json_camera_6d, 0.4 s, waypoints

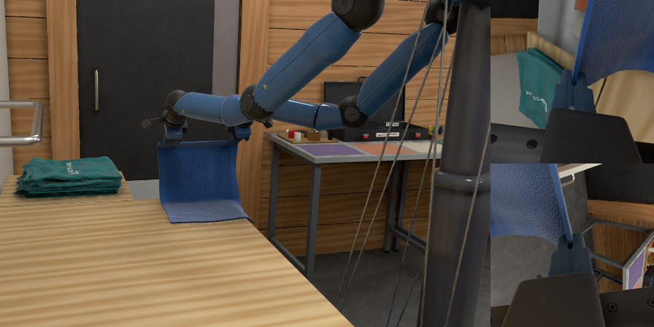R -41 -76 1927, -26 51 82, -19 -86 47, 3. L -257 -68 1852, -26 51 82, 19 86 -47, 3. Base. Camera 1384, 4 -97 -23
{"right": {"position": [-0.041, -0.076, 1.927], "rotation": [-0.946, 0.036, -0.322, -0.194, -0.860, 0.473], "gripper": 0.003}, "left": {"position": [-0.257, -0.068, 1.852], "rotation": [0.946, -0.033, 0.323, 0.191, 0.861, -0.471], "gripper": 0.003}, "base": [0.000, 0.000, 0.000]}

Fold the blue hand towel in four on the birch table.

{"right": {"position": [-0.042, -0.075, 1.929], "rotation": [-0.946, 0.032, -0.322, -0.189, -0.861, 0.472], "gripper": 0.000}, "left": {"position": [-0.259, -0.066, 1.854], "rotation": [0.945, -0.033, 0.326, 0.192, 0.863, -0.467], "gripper": 0.000}, "base": [0.000, 0.000, 0.000]}
